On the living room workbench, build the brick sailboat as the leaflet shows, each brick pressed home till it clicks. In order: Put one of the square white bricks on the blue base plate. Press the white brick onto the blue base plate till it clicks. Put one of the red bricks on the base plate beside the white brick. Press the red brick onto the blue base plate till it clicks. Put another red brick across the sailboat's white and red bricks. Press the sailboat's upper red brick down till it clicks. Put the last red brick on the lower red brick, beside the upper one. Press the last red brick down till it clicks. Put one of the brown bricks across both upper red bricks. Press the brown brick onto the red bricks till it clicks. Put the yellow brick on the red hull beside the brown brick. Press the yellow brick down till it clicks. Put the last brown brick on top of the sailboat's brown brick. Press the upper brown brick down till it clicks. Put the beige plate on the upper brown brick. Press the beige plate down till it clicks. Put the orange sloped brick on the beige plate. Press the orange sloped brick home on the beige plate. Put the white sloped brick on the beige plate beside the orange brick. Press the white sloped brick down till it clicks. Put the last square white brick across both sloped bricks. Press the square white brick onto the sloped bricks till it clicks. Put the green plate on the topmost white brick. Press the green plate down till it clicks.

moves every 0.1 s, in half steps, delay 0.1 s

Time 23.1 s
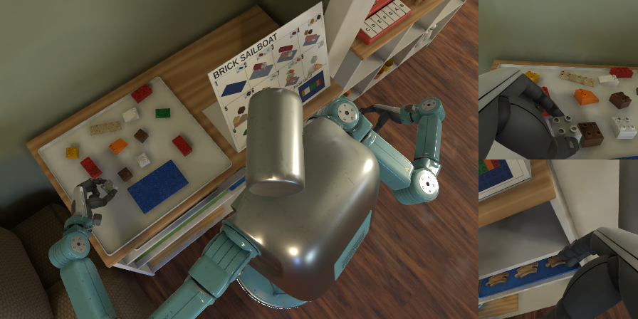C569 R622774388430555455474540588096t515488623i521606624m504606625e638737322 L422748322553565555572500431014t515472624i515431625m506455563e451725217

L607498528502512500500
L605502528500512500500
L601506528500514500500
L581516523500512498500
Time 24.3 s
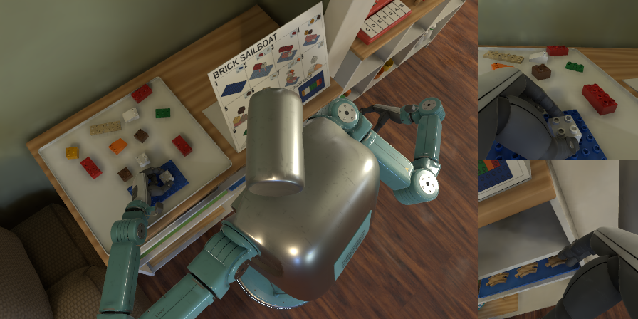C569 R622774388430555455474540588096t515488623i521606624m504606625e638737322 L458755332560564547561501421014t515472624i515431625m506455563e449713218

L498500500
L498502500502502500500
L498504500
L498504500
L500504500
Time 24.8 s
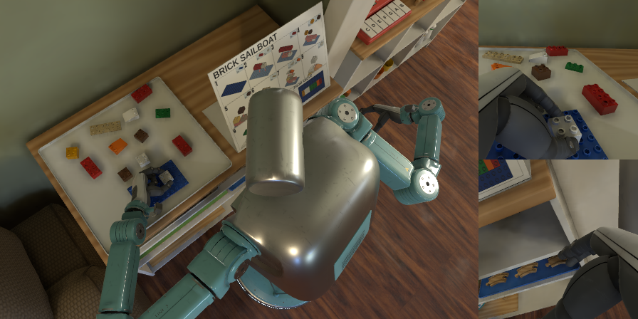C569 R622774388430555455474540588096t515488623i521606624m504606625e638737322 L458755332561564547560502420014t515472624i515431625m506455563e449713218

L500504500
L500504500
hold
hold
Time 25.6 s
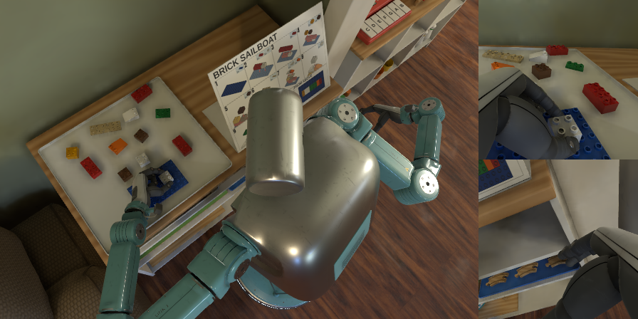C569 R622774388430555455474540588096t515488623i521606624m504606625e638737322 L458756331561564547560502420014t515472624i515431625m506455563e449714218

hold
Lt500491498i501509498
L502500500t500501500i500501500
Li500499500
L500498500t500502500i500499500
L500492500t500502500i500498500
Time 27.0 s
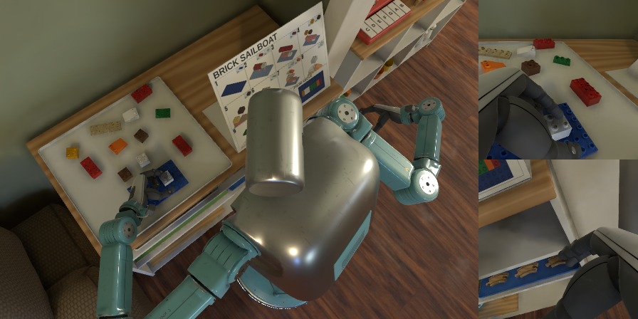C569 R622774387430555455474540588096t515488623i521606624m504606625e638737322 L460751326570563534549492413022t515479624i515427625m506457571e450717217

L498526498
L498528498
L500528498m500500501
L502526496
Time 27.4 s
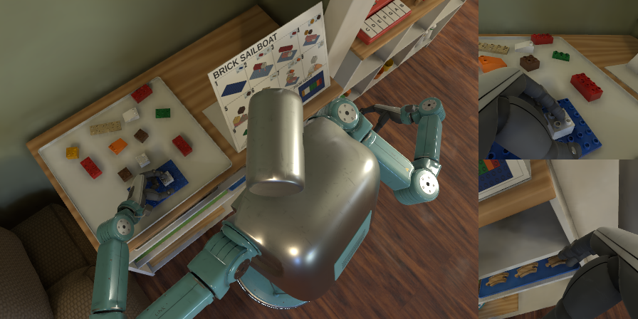C569 R622774387430555455474540588096t515488623i521606624m504606625e638737322 L459754327571563532548492412021t515479624i518430625m506456573e448710219

L504522494i497495501
L506512496
L506504496i495494501
L506502496i495494501
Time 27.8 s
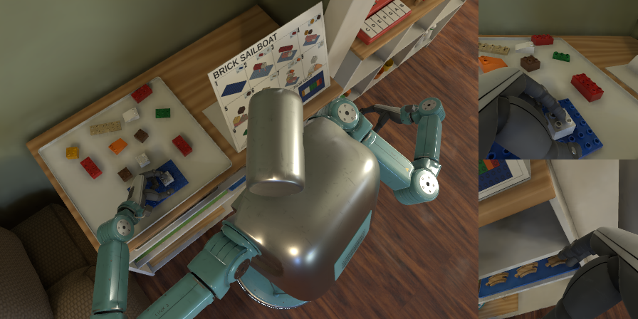C569 R622775387430555455474540588096t515488623i521606624m504606625e638737322 L459754327571563533548492412021t515479624i518430625m506456574e448711219

Li495494501
Li495495500
hold
Li496495500
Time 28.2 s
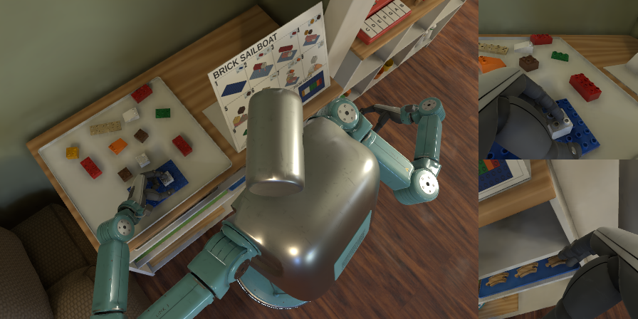C569 R622774388430555455474540588096t515488623i521606624m504606625e638737322 L460753326571563532547491412022t515479624i515428625m506456574e448711219

L500504498t500503500i496492500
L500496498
L498482498496498500500i497492500
L494466496498494500500i498494500
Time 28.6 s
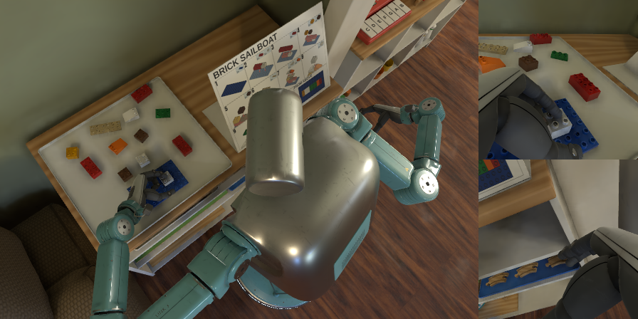C569 R622774388430555455474540588096t515488623i521606624m504606625e638737322 L460752326571563531547490412027t515481624i513422626m506456574e449711219

L494456490500488500500i500501500e519592481
L487454487500476502500i502505500e525622487
L479454483498466504500e526596493
L473450481498462504500
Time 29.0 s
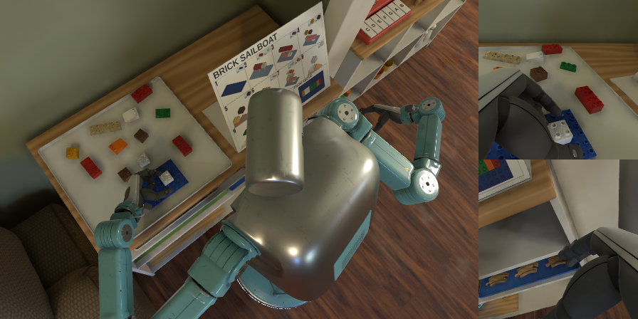C569 R622774387430555455474540588096t515488623i521606624m504606625e638737322 L457743324566564540558490419028t515482624i514422626m506456574e452727216

L471450481498462504500
L467448481500464504500
L465448481498464504500
L463452484498462504500
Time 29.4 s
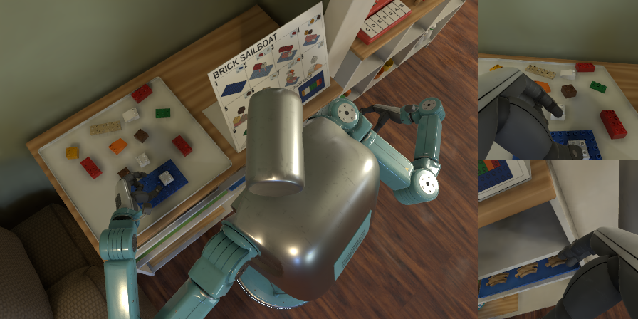C569 R622774388430555455474540588096t515488623i521606624m504606625e638737322 L450732321551566555578492438027t515482624i515424626m506456574e455734215

L461456488498462504500
L458462490498464502500
L456468492496464502500
L456474496496462504500
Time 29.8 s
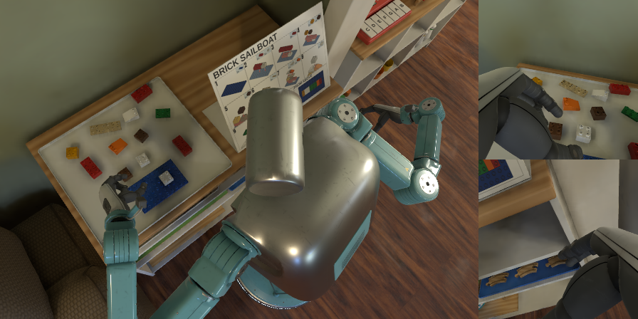C569 R622774388430555455474540588096t515488623i521606624m504606625e638737322 L441723318533568565592493461027t515482624i515424626m506456574e454729215

L456480500498462504500
L456490502498462504500
L454500506496462502500
L456506512496462502500
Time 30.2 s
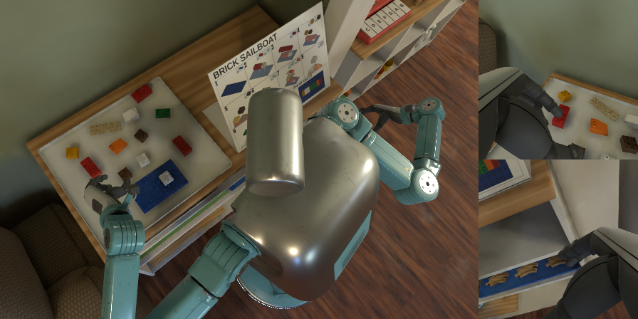C569 R622774388430555455474540588096t515488623i521606624m504606625e638737322 L431720319512570570599495488027t515482624i515424626m506456574e452719216

L457514516496462502500
L459522518496462502500
L461528522496464502500
L463534524496462502500
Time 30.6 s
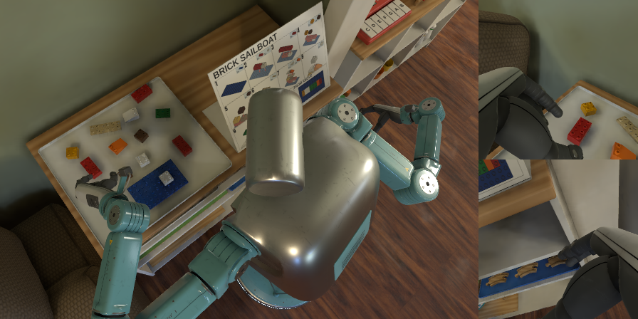C569 R622774388430555455474540588096t515488623i521606624m504606625e638737322 L421723322492573568599496516027t515482624i515424626m506456574e449702220

L463538526496462502500e473422577
L467544527496462500500e468438591
L469546531496462500500
L473548531496462500500
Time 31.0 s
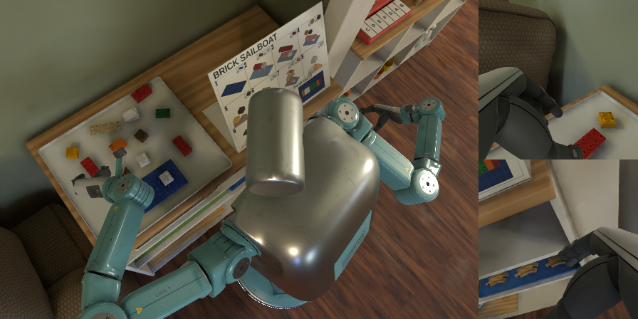C569 R622774387430555455474540588096t515488623i521606624m504606625e638736322 L413732327474575561591498542027t515482624i515424626m506456574e444685235

L477548529496464500500
L479546529498466500500e464518594
L483542525498472500500e455560566
L485540519498482500500e460572540
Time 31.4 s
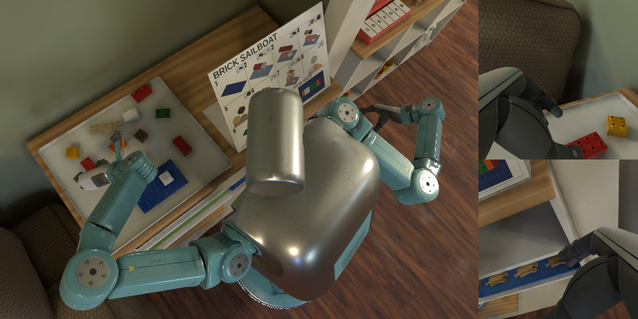C569 R622774388430555455474540588096t515488623i521606624m504606625e638737322 L407742333459576550577499564027t515482624i515424626m506456574e438680257

L489528512500490500500e475554523
L494514506500496500500
hold
hold
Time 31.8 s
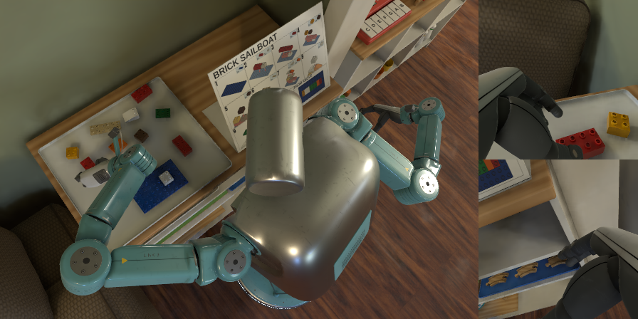C569 R622774388430555455474540588096t515488623i521606624m504606625e638737322 L405747335456576547573500569027t515482624i515424626m506456574e432691263

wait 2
L494510506
L489524512e493516512
L485538517e489532516
L483544519500502500500e489536518
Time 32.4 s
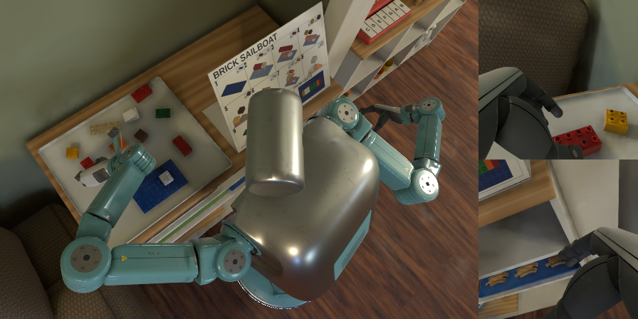C569 R622775388430555455474540588096t515488623i521606624m504606625e638737322 L404750337456576547573500568027t515482624i515424626m506456574e431693265

L487540515e491534514
L492532508e492530508
L496522504
hold
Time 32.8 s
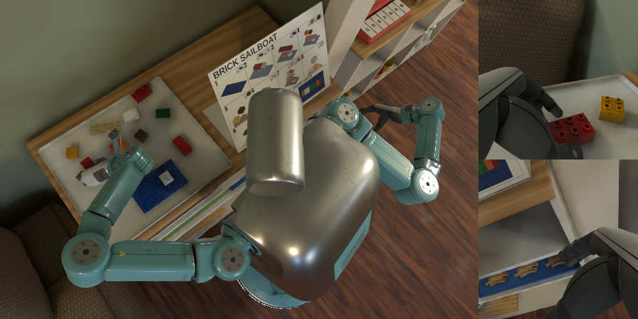C569 R622774388430555455474540588096t515488623i521606624m504606625e638737322 L401758340456577547574500568027t515482624i515424626m506456574e429700267

hold
hold
hold
Lt500496500i500506500
hold
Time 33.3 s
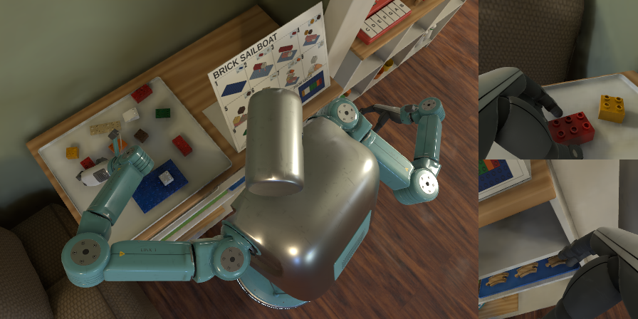C569 R622774388430555455474540588096t515488623i521606624m504606625e638737322 L401758340456576548574500568027t515482624i515424626m506456574e429701268

Lt500496500i500506500
Lt500496500i500507500
Lt500496500i500507500
Lt500496500i500507500
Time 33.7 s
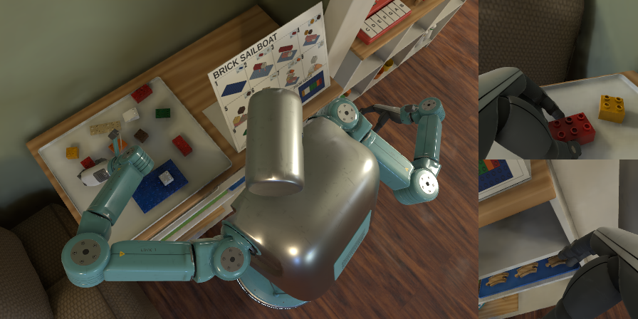C569 R622774388430555455474540588096t515488623i521606624m504606625e638737322 L401758340456576548574500568018t515477624i515432626m506456574e429701268

Lt500497499i500505498
Lt501490498i502511497m500500498
Lt502483495i503517494m500500497
Lt502481495i503518494m500500497
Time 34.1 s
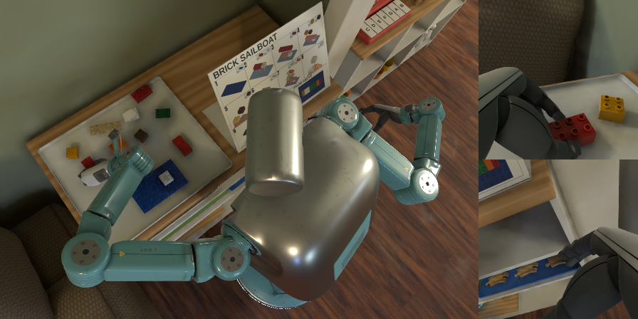C569 R622774388430555455474540588096t515488623i521606624m504606625e638737322 L401758340456576548574500568016t515477624i515435625m506456573e429701267

Lt502480495m500500497
Lt501481495m500500497
Li503518494m500500497
Lm500500497
hold
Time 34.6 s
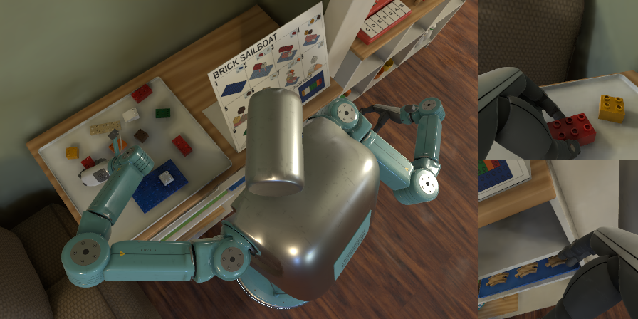C569 R622774388430555455474540588096t515488623i521606624m504606625e638737322 L401758340456576548574500568015t515476624i516435625m507456568e429701268

L500496500t502481495m500500497
L500482500
L502466500500502500500m500500497
L506456498500510500500
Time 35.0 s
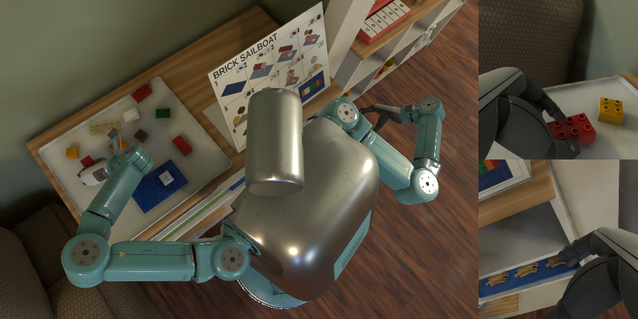C569 R622774388430555455474540588096t515488623i521606624m504606625e638737322 L401756340457576548574500568015t515476624i516435625m507456565e429700267

L510454494500520500500
L514456491500530500500m500499499
L520458491500536500500
L524458489500538500500
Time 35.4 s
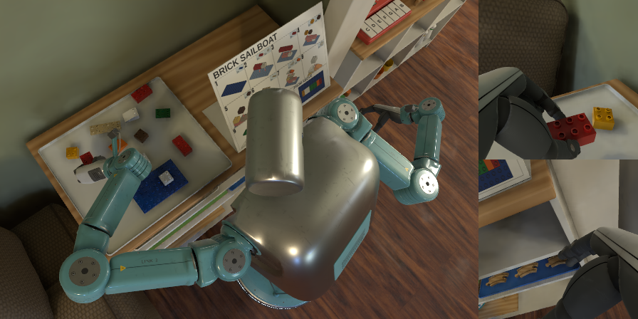C569 R622774388430555455474540588096t515488623i521606624m504606625e638737322 L404746339465577554584500555015t515476624i516435625m507456563e431696259

L527458487500538500500
L531460487500538500500
L535464487500538500500
L537468484500538498500
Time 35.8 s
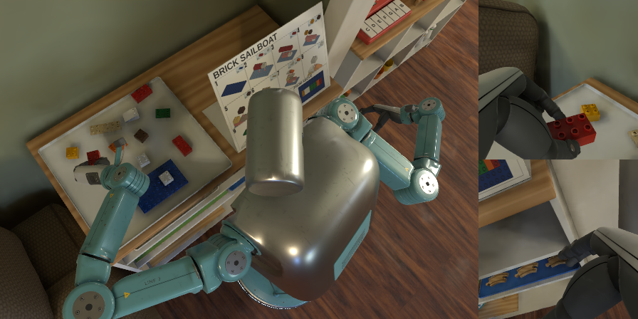C569 R622774388430555455474540588096t515488623i521606624m504606625e638737322 L411738336481577561596500529016t515476624i516435625m507455563e435696244

L539472484500538498500
L541478484500538500500
L543484484500538500500
L543492484500538500500
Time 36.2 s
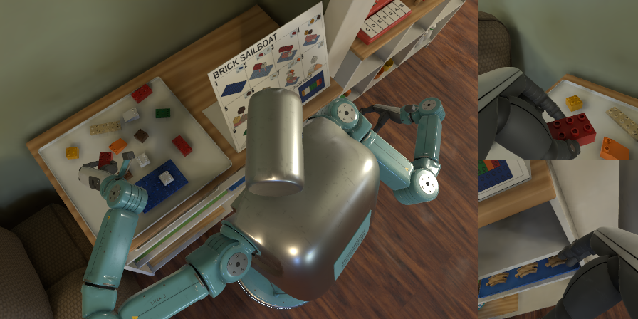C569 R622774388430555455474540588096t515488623i521606624m504606625e638737322 L420732333499577564600500502016t515476624i516435625m507455563e441701231

L541498484500538498500
L541506484500538498500
L543512486500538500500
L541518486500538500500
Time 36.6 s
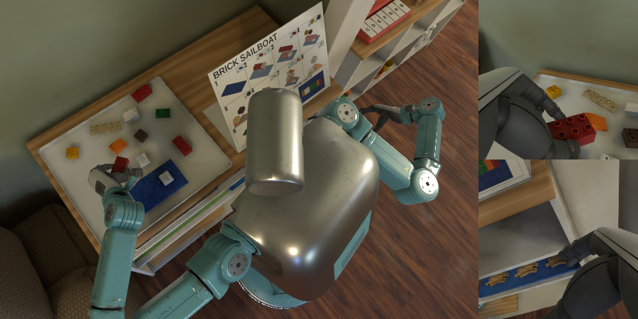C569 R622774388430555455474540588096t515488623i521606624m504606625e638737322 L430732330517577562597499475016t515476624i516435625m507455563e446708222

L539522486498538500500
L536528489498538500500
L534534491500540500500
L530536491500538498500t503481495
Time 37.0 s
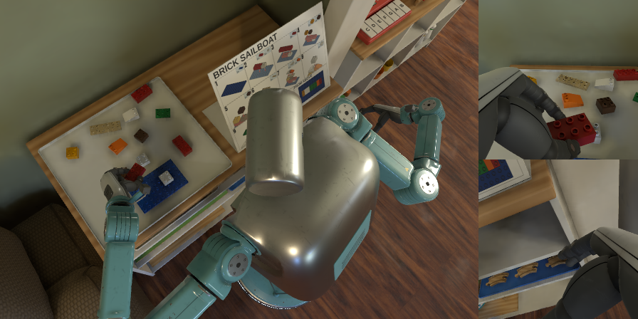C569 R622774388430555455474540588096t515488623i521606624m504606625e638737322 L439738327533577555586499449016t515476624i516435625m507455563e450715217

L528538491500538500500
L524536493500536500500
L518538495500532500500
L514540497500524500500
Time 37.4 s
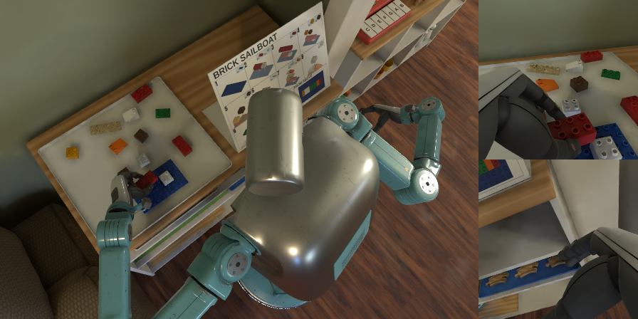C569 R622774388430555455474540588096t515488623i521606624m504606625e638737322 L445745325546577544570499428016t516476624i516435625m507455563e453718215

L510540498500514500500
L506534498
L502528498
L500516500
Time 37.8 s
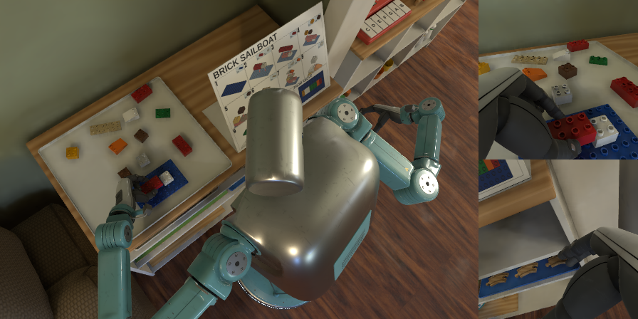C569 R622774388430555455474540588096t515488623i521606624m504606625e638737322 L447753324550577540563499422016t516476624i516435625m507455563e453719215

L500506500
hold
hold
L500502502498502502500
L502502504496502502500
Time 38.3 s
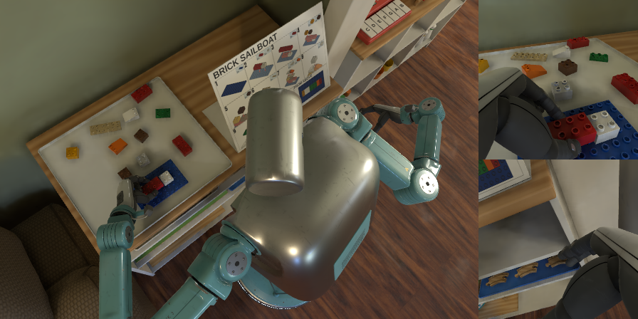C569 R622774388430555455474540588096t515488623i521606624m504606625e638737322 L447755324550577540563499422016t516476624i516435625m507455563e453719215

L502504504
L502502502
L502502500
L500504500
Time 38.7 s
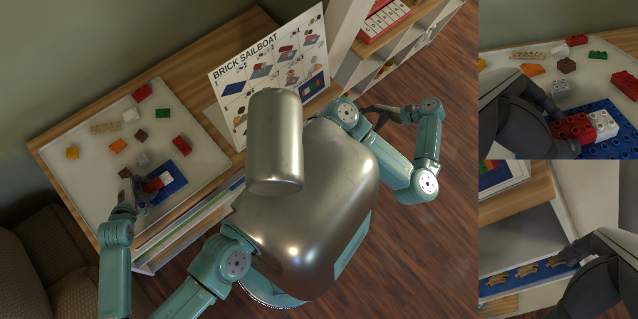C569 R622774388430555455474540588096t515488623i521606624m504606625e638737322 L447755325550578538562498422016t516476624i516435625m507455563e452718216

L500506500
L500506500
hold
hold
L500502500t501490498i501509498
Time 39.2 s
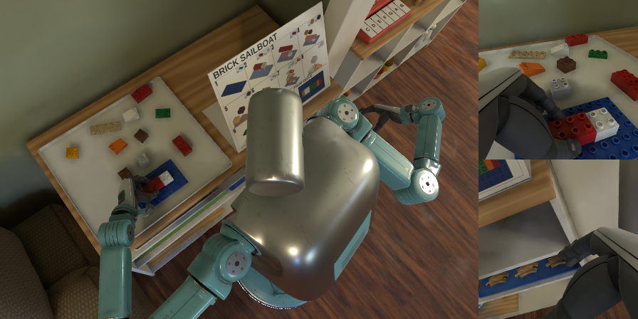C569 R622774388430555455474540588096t515488623i521606624m504606625e638737322 L447756325550578538562499422016t516476624i516435626m507455563e452718216

L500500500t499500500i499500500
Lt500501500i500499500
L500500500t500501500i500499500
L500492500t500502500i500498500
L502484498t500503500i500498500
L506476494t500503500i500497500
L509476488t500501500
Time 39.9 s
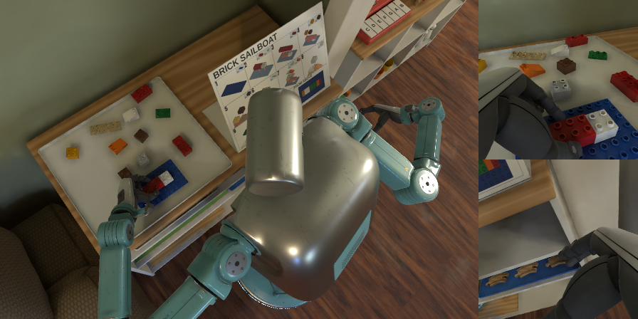C569 R622774388430555455474540588096t515488623i521606624m504606625e638737322 L447754325550578538563498422021t516479624i515432626m507455563e452718215

L515484481t500499500i500497500m500501504e519512483
L521494475m500500506e527518477
L517504479i500498500m500500506e523514481
L510512490t499500500m500500506
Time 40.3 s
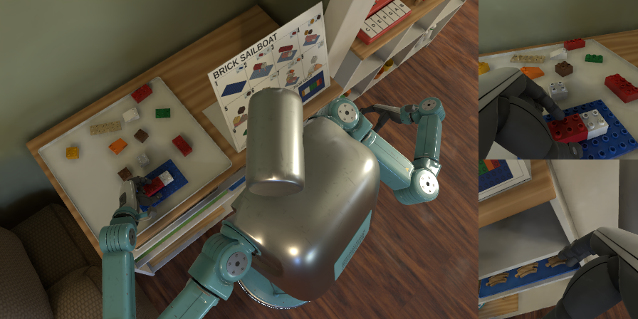C569 R622774387430555455474540588096t515488623i521606624m504606625e638736322 L450751321549578538563499422022t516480624i515428626m507456566e456721212

L502520496m500501505
L500526498
L500534498i499499500
L502538498
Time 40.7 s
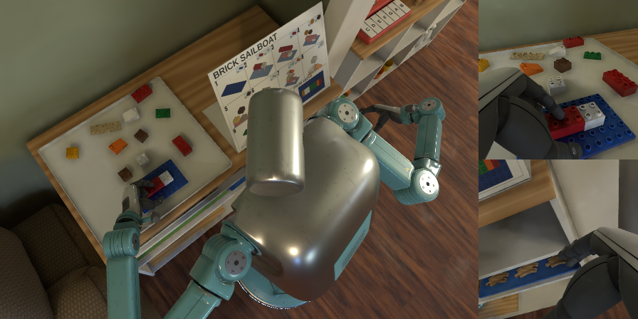C569 R622774387430555455474540588096t515488623i521606624m504606625e638737322 L451753320549578540563500422022t515479624i517429625m507457573e458723211

L502532498
L504528496i497496501
L504518498
L504508498i496495501
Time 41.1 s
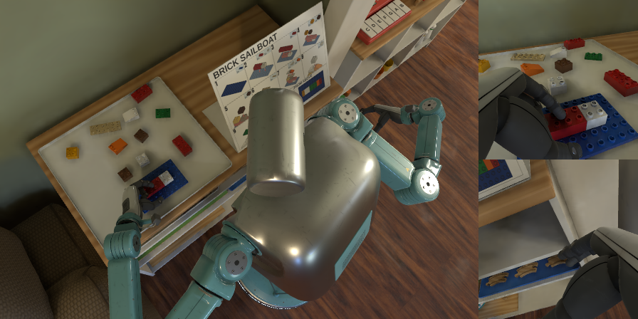C569 R623775387430555455474540588096t515488623i521606624m504606625e638737322 L451754320548577541563503422021t515479624i518430625m507457573e459723210

L504506500i495496501
hold
Li495496500
hold
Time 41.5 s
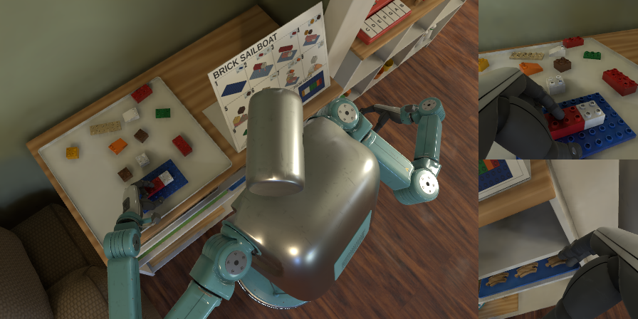C569 R622774388430555455474540588096t515488623i521606624m504606625e638737322 L451753320549578540563501422022t515479624i516428626m507457573e458723210

hold
L500502498t500503500i496493500m499500501
L500490500
L494478508t500502500m500500501
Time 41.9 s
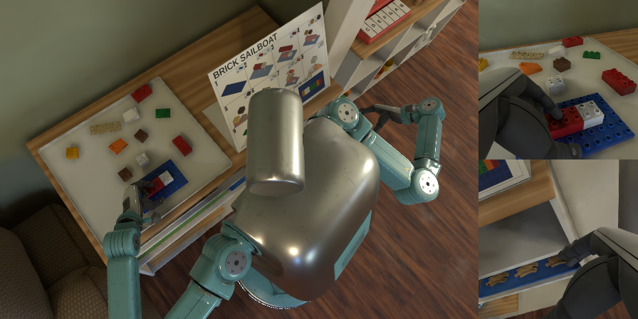C569 R622774388430555455474540588096t515488623i521606624m504606625e638737322 L452753319549578539562499422025t515481624i514425625m506457574e458723211

L491468522500498498500i499498500
L482470549502496498500i501503500
L471476575504496498500i502504500
L466484593502496496500
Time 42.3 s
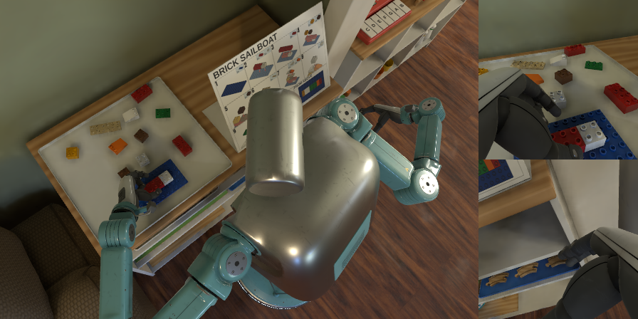C569 R622774387430555455474540588096t515488623i521606624m504606625e638737322 L449747327550577540564499423028t515482624i514422626m507457574e453718215

L462488600502496496500
L462490604504494498500e442442596
L462494604e450456598
L460496604504496498500e458464602
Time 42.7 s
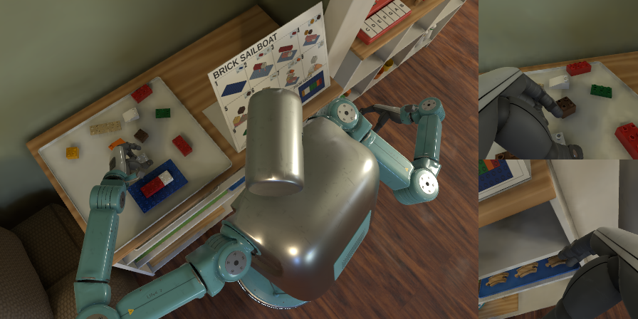C569 R622774388430555455474540588096t515488623i521606624m504606625e638737322 L441744348550575542566498425027t515482624i515424626m507457574e439704234

Re500502500 L460496604504496498500e468472603
L460498604504494500500e474486605
L462500604504494500500
L462502604504494498500
